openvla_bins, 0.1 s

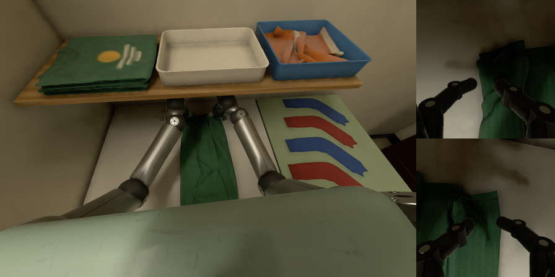R 53 -140 826, -11 4 99, 94 -32 11, 26, tips 0 -23 145, 23 102 129, 0 21 146, -23 102 129. L -145 -122 796, -8 6 99, 100 1 8, 22, tips 0 21 145, 23 -101 131, 0 -19 146, -23 -102 129. Base. Head -6 59. Camera 1458, 0 -52 -86

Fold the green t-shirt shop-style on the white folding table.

128 128 128 128 128 128 53 128 128 128 128 128 128 128 128 128 128 128 128 128 128 128 128 128 128 44 128 128 128 128 128 128 128 128 128 128 128 128 128 128 128 128 128
